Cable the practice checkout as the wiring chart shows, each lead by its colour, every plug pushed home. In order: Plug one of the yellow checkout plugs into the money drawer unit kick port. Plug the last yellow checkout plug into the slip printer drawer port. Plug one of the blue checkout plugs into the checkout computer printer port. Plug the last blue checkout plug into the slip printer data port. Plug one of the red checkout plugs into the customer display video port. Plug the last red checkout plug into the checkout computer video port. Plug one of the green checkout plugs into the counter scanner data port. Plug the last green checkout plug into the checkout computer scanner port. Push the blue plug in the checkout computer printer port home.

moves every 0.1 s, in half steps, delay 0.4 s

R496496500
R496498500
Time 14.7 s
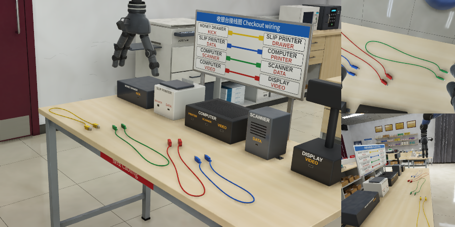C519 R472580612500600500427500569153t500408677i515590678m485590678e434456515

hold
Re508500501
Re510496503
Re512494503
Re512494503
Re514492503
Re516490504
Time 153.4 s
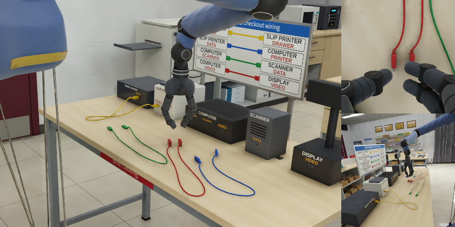C519 R508639637500600500401500488017t500480677i515519678m485519678e558516549

hold
R498498498
R500512482500498504500
R503528466497498506500
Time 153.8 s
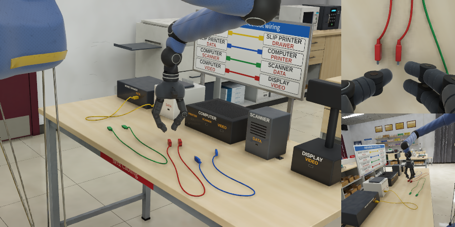C519 R501643640500600500401500484017t500480677i515519678m485519678e556520555

R505538466497498508500
R504540476499498506500
R501536488
R498526496
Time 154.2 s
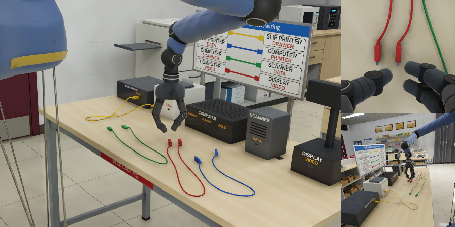C519 R501644638499600500401499484017t500480677i515519678m485519678e557521553

hold
R496502502
hold
hold
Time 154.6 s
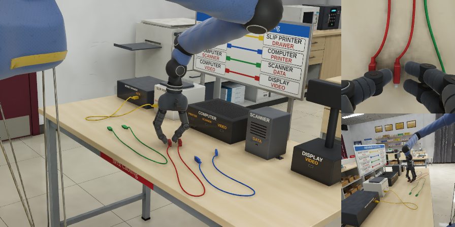C519 R503653633495600499402495483017t500480677i515519678m485519678e556525548

Rt500504500i500495500m500495500
Rt500505500i500494500m500494500
Rt500505500m500494500
Rt500505500i500494500m500494500
Rt500502499i500498499m500498499
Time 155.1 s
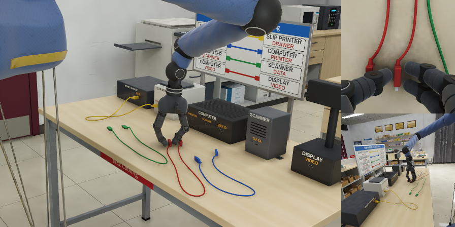C519 R503655633495600499402495483017t500480677i515519678m485519678e556526548

Rt500505498i500495498m500496498
Rt500509496i500493497m500493497
Rt500511496i500492497m500492497
Rt500511496i500492497m500492497
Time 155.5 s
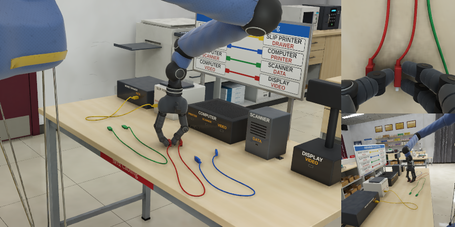C519 R503655633495600499402495483008t500484677i515514679m485514679e556526548

hold
hold
R491490505
R485486513500500498500
R478488524500500496500e497496532
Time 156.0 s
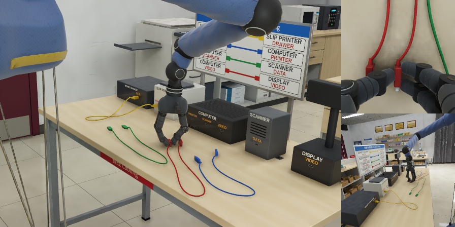C519 R503655633495600499402495483006t500485677i515513678m485513678e556526548

R471494529500498496500
R469496531500500496500
R471498529501500494500
R478502522
R483506514
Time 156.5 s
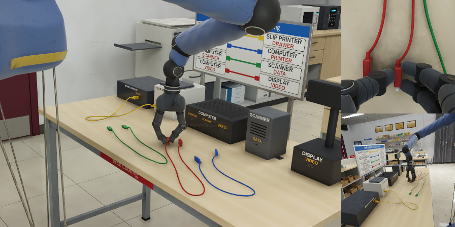C519 R500653636496600499402496483006t500485677i515513678m485513678e556526552

R491504505500500498500
hold
hold
Rt500507497i500494498m500494498
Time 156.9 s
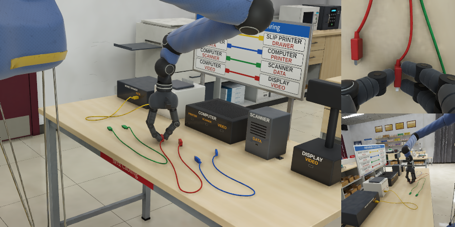C519 R495653642499600500402499482006t500485677i515513678m485513678e553527560

Rt500503499i500498499m500498499
Rt500499500i500501500m500501500
Rt500498500i500502500m500502500
Rt500497500i500503500m500503500
Rt500496500i500504500m500504500
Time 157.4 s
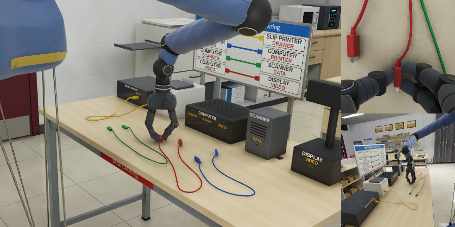C519 R494654642500600500402500482007t500484677i515513678m485514678e553528562

Rt500496500i500505500m500505500
hold
hold
hold
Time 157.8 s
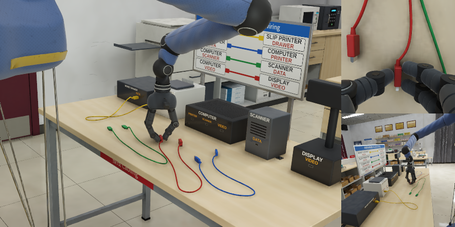C519 R494654642500600500402500482012t500482677i515516679m485516679e553528562

R496496502
R496486502
R498472502500500498500
R495458510503500492500e502474518
R492452521504500484500e499454550
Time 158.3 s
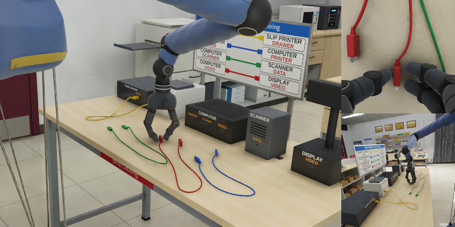C519 R494654642500600500402500482020t500478677i515520679m485520679e553528562

R487456531502500480500e492444578
R489466533502500480500e488442581
R492480519501500488500e491462551
hold
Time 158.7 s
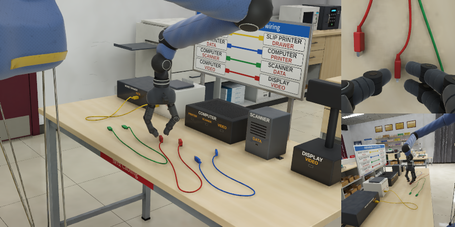C519 R494648644504600501402504482020t500478677i515520679m485521679e553525563

hold
hold
Rt500505499i500494499m500494499
Rt500506499
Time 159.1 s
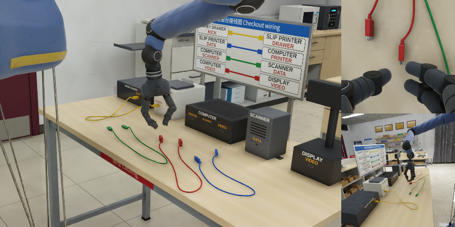C519 R492643649514599503403515482020t500478677i515520679m485521679e551514578

Rt500506500i500494500m500494500
Rt500504500i500495500m500495500
Rt500504500i500495500m500495500
Rt500505500i500494500m500494500
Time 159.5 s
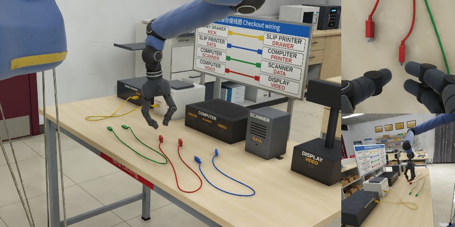C519 R493642649514599503403515482016t500480677i515518678m485518678e551514578

Ri500495500m500495500
Rt500504500i500496500m500495500
Rt500503499i500497499m500497499
Rt500512495i500490496m500490496
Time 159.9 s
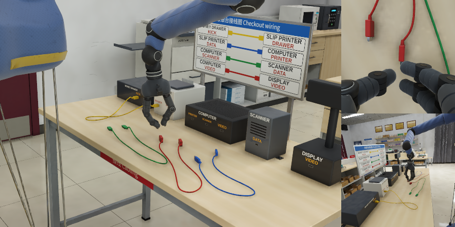C519 R493642649514599503403515482004t500486676i515512678m485512678e551514579

Rt500522488i500482491m500483491
Rt500527483i500478488m500478488
Rt500521488i500483491m500483491
R498500498500500498500t500514492i500488494m500488494
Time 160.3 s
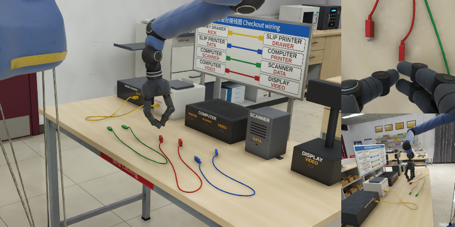C519 R493643649514599503403515482000t500491676i515507678m485507678e551514579

R496510483501498490500t500508496i500493497m500493497e496490516
R495522469502496482500t500503498i500498499m500498499e491484533
R493526465504496480500t500497501i500502501m500503501e487492535
R495528471504496482500t500497501i500503501m500503501
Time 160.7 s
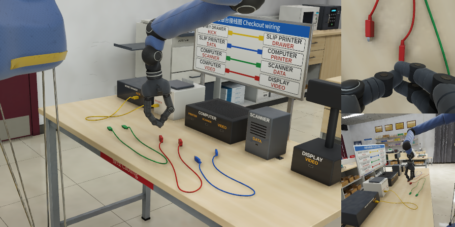C519 R493643649514599503403515482000t500495674i515503676m485503676e551514579

R498526482501498488500
R497522490
R498514496
R498510498i500501501m500501501
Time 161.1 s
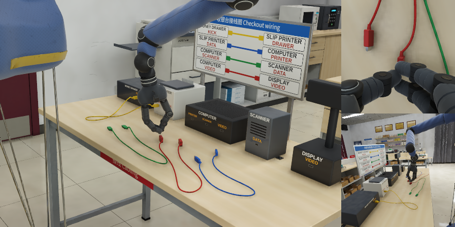C519 R493647643525597505405526480000t500493675i515505677m485505677e549512584

R498512500
R500512500
R500512500t500501500
hold
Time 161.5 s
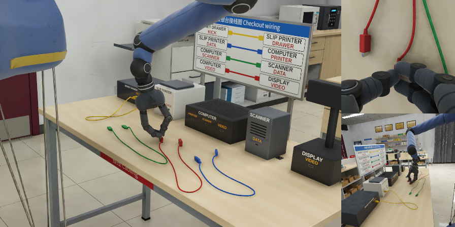C519 R492651642529596506407529480000t500491675i515504676m485504676e548515587

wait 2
R508508501
R516504502
R520506504
R518508504
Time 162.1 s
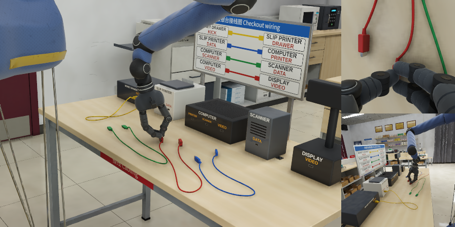C519 R492651642529596506407529480000t500490676i515502675m485502675e547516587

R514510501
R512514501
R512516501
R510518501500500502500
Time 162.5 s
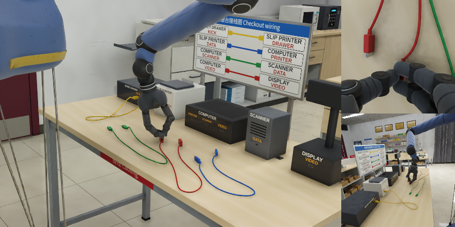C519 R495651642529596506407529480000t500490676i515503676m485503675e548515585

R508518501499500508500
R506518499496500516500t500502499i500506503
R506518499494500523500
R504518498493500527500t500502499
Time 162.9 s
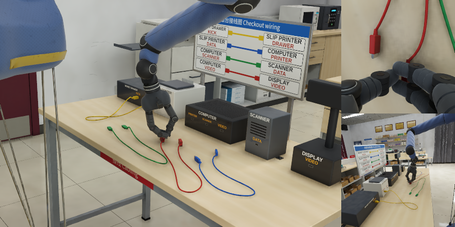C519 R498652643529596506407529480000t500489676i515501675m485501675e549515583

R502516498496500520500
hold
Ri500507503m500506503
Rt500502499
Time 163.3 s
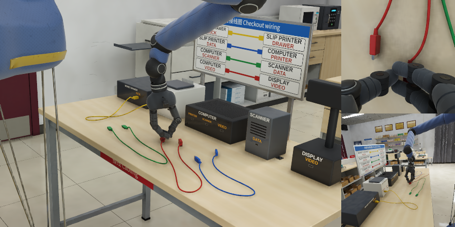C519 R500652644516599503404516479000t500489676i515500675m485500674e552514576

R492512497
R492500497
R492486499e502488502
R483470508500500498500
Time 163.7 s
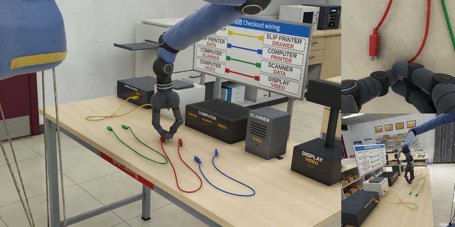C519 R500653644510600502403510479000t500489676i515500675m485500675e554514571

R474456522501500494500
R467456529501500492500t500511495i500493497m500493497
R469466529501500492500t500522489i500483492m500484492
R480482518t500527484i500479488m500479488
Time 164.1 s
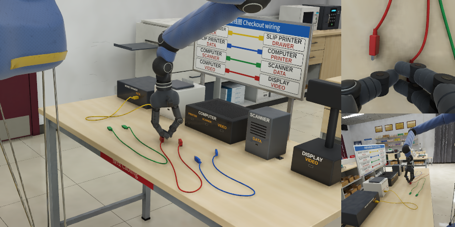C519 R500651644510599502403510479000t500490675i515505677m485505677e554513571

Rt500520489i500484492m500484492
Rt500513493i500489495m500489495
R496498498t500507496i500494497m500494497
R494500497500500498500t500501499i500499499m500499499
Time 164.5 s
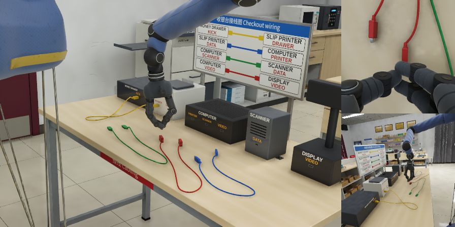C519 R494643649515599503403515479000t500495674i515504676m485504676e552509580

R489508485503496492500t500495501i500503501m500503501
R483518470506494484500i500504501m500503501
R481526466506492480500t500496501i500503501m500503501
R483526472506494482500t500498501m500502501e483522527
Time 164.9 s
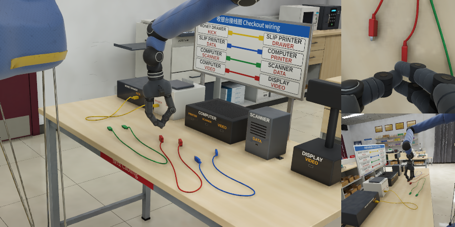C519 R494643649515599503403515479000t500495674i515504676m485504676e551509581

R490524481503496488500t500510496i500492497m500493497
R495520491t500521489i500483492m500483492
R498514498t500526485i500478489m500479489
R498508498t500519489i500484492m500484492
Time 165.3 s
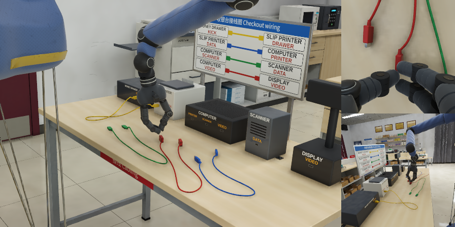C519 R491648644525597507406526476000t500490674i515507677m485507677e549512584

R496506500t500512493i500490495m500490495
R496508500t500506497i500494498m500495498
Rt500507496i500494497m500494497
Rt500517489i500486492m500486492
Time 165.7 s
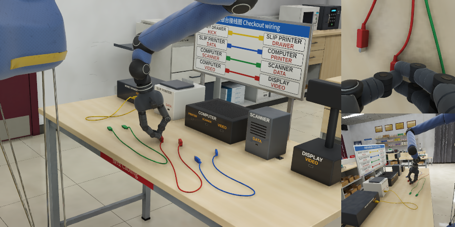C519 R491651643528596508408529475000t500496673i515503676m485503676e548515587

Rt500521486i500483490m500483490
Rt500520487m500484491
Ri500485491
R498506500t500513492i500489494m500490494
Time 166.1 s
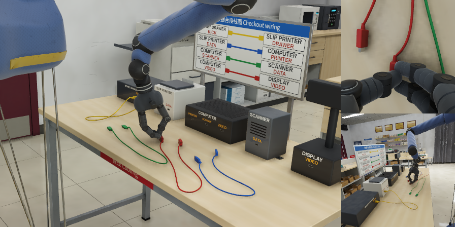C519 R491652643528596508408530475000t500494672i515504676m485504676e547516587

R506504501t500508495i500494497m500494497
R514504503t500502498i500498499m500498499
R518504504t500497501i500503501m500503501
R520506506t500488505i500510504m500510504
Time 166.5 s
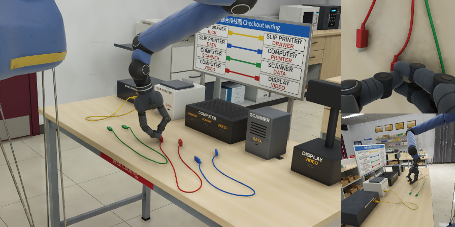C519 R491652643528596508408529475000t500496671i515503675m485503675e547516587

R518508506t500485505m500509504
R514508503t500492503i500503501m500503501
R512504503t500499500i500497499m500497499
R510502503500500502500t500505499i500495498m500495498
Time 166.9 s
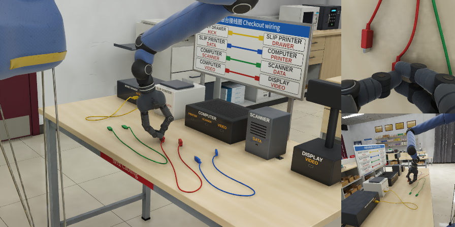C519 R494652643528596508408529475000t500493671i515505675m485505675e548515585

R510502503497500510500t500505498i500495498m500495498
R510500503494500520500t500505499
R508500503493500525500t500502500
R506502503493500525500t500499501i500499500m500501500
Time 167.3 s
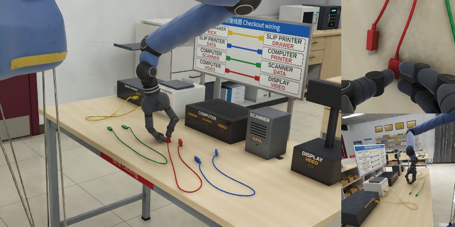C519 R498654644528596508408529475004t500484675i515509678m485509678e549516583

R502504502496500516500m500501501e511498471
R498506500499500508500t500499502
Rt500500501i500498499m500499500
R496506500i500497499m500498499
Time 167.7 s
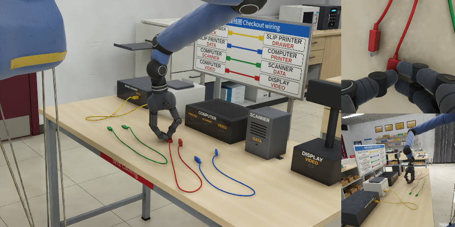C519 R499654645515599504405515474000t500488673i515507677m485506676e552514576

R496504500t500501501m500497499
R496494500t500502500i500496499
R496482504m500498499
R493466513499500506500t500504499i500495499m500497499
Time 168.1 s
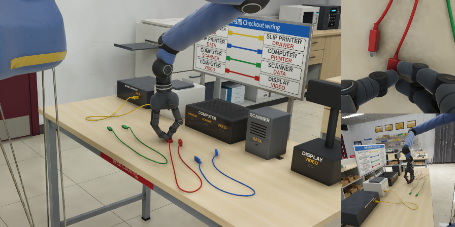C519 R500654645510599503404510474000t500489673i515507677m485506676e554513572

R490454525497500512500t500504499i500496499m500496499
R489458533495500514500t500505498i500496498m500495498
R491470533497500512500t500506498i500495498m500495498
R492484521t500507498i500494498m500494498
Rt500507497i500494498
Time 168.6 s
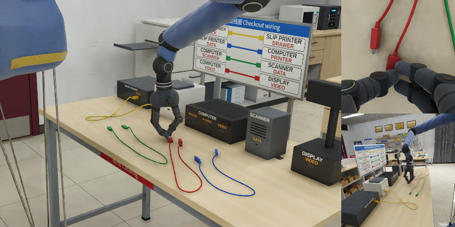C519 R499651646508600503404508474000t500490674i515504676m485504676e554512572

Rt500506498i500495498m500495498
Rt500501500i500499500m500499500
R500496498t500497502i500501501m500501501
R513496487501504494500t500498501i500501501
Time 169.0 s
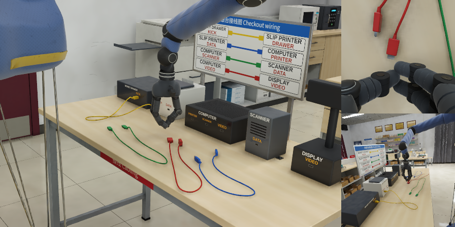C519 R498644652500600501403500474000t500491674i515503676m485503676e554509574

R530496477501506488500
R541496468503508486500
R546496464504510484500t500505498i500497498m500497498
R542496466501508486500t500516492i500488494m500488494
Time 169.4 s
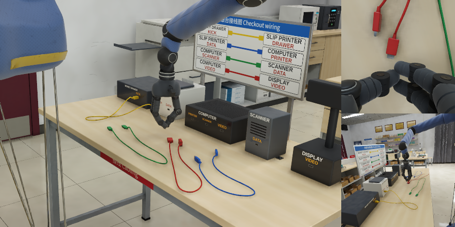C519 R498644652500600501403500474000t500490675i515504677m485504677e554509573

R533496475501506488500t500517491i500487493m500487493e506492482
R517496488501504492500t500510495i500492496m500492496
Rt500504499i500497499m500497499
Rt500497501i500502501m500502501
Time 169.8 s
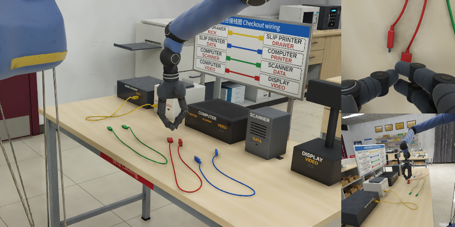C519 R506644646509600502403509480000t500490675i515504677m485504677e556508567

Rt500496501i500503501m500503501
R498498496500500498500t500497501
R494508481501502490500i500501500
R489516467504502482500t500504499i500497499m500497499
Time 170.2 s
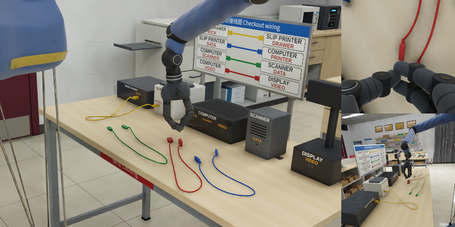C519 R511644642514599503403515483000t500492674i515502676m485502676e557506565

R485522464504502480500t500517492i500487494m500487494
R489524469502502482500t500524487i500481490m500481490
R492524481501502488500t500520489i500484492m500484492
R495522489t500512493i500490495m500490495
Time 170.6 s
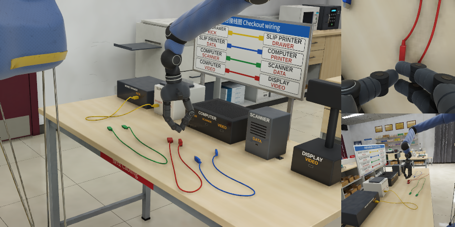C519 R511644641517598503403517483000t500489675i515505677m485505677e557507566

R498514496t500506496i500495497m500495497
R498508498t500501499i500499500m500499500
R496504500t500495502i500504502m500504502
R496506500t500500499i500500499m500500499
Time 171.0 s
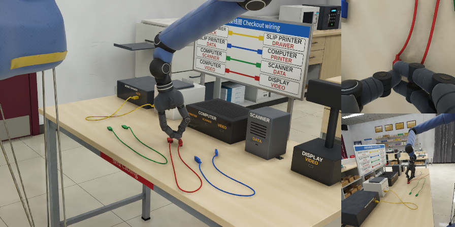C519 R510650635529596505405529485000t500493674i515502676m485502676e555512569

Rt500512494i500491495m500491495
R500506500t500522487i500482490m500482490
R498506500t500523487i500482490m500482490
Rt500521488
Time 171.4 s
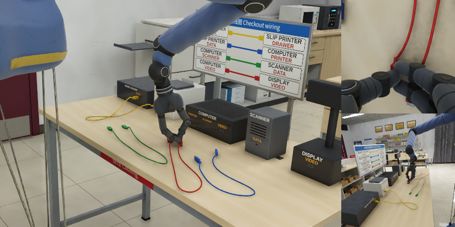C519 R510652634529595505406530485000t500492674i515503677m485503677e555513569

Rt500521488i500483491m500482491
R504504500
R512504501i500482491e505496486
R518504502
